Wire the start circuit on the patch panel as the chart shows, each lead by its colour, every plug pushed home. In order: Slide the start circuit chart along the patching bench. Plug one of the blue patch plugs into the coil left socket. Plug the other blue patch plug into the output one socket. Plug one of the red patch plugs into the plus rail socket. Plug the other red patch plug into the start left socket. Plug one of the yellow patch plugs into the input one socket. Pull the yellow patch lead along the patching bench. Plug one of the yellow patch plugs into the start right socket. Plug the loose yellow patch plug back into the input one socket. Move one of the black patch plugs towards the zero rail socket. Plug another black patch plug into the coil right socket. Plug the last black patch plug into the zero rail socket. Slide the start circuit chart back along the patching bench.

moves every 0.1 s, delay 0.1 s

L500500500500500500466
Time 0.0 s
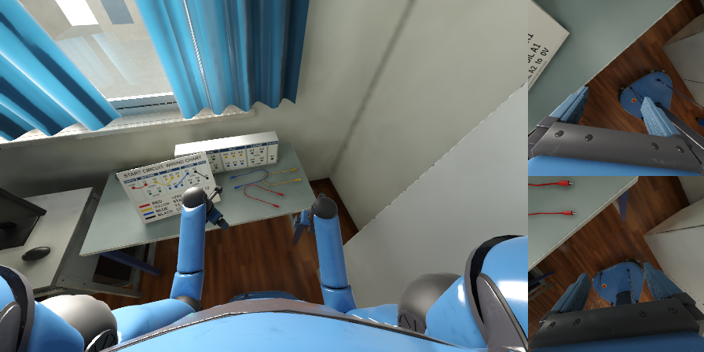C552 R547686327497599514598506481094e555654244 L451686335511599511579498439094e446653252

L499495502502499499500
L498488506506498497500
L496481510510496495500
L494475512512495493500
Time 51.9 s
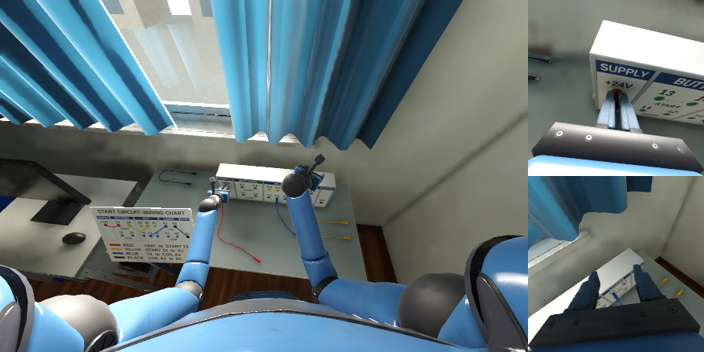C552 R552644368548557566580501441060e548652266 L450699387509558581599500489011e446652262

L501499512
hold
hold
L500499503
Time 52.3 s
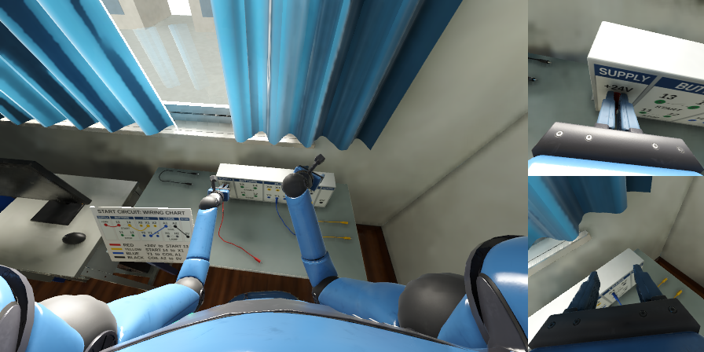C551 R552644368548557566580501441060e548652266 L450699389509559580599500489011e446651263

L500499499
L500499498
hold
hold
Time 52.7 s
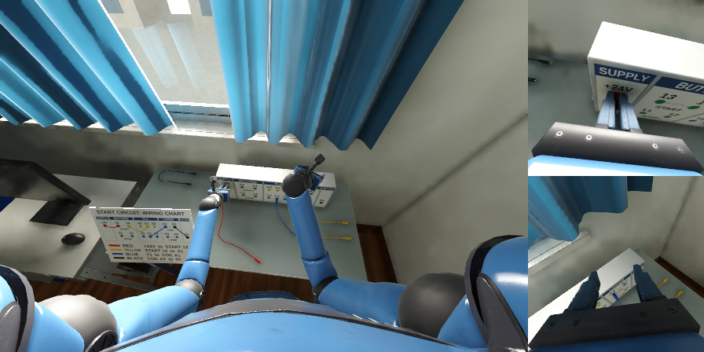C552 R552644368548557566580501441060e548652265 L450699387509558581599500489011e446652260

hold
hold
L500499498500500500519
hold
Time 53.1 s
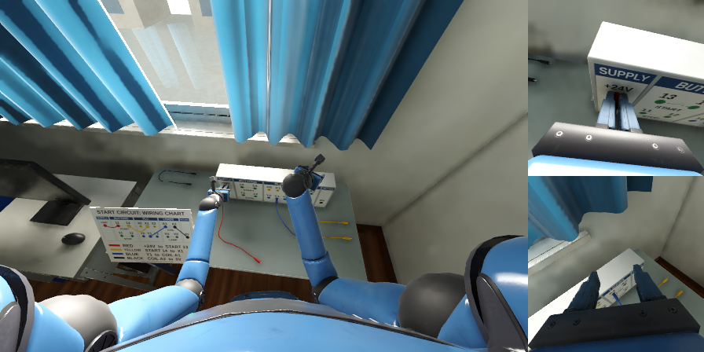C552 R552644368548557566580501441060e548652265 L450699388509558581599500489011e446652261

hold
hold
hold
hold
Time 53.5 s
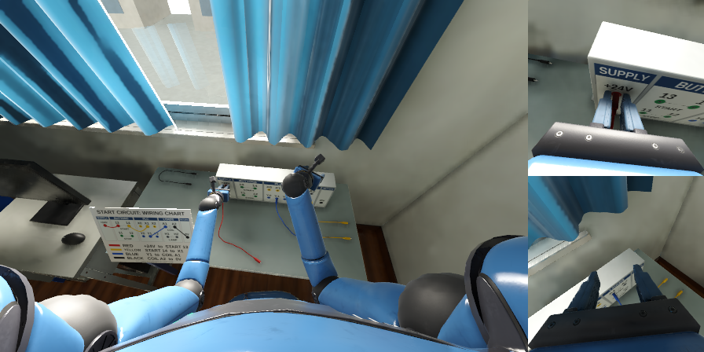C552 R552644368548557566580501441060e548652265 L450699387509558581599500489030e446652261

L499497496
L499494490
L499490482500500500530
L500486477501501500500
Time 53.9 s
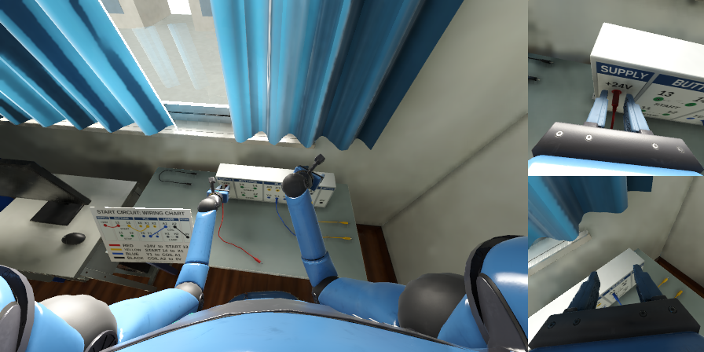C552 R552644368548557566580501441060e548652265 L450697385509558581599500489030e446652258

L505486473501503501500
L513488472501506502500
L521491472502510503500
L527495471501513505500
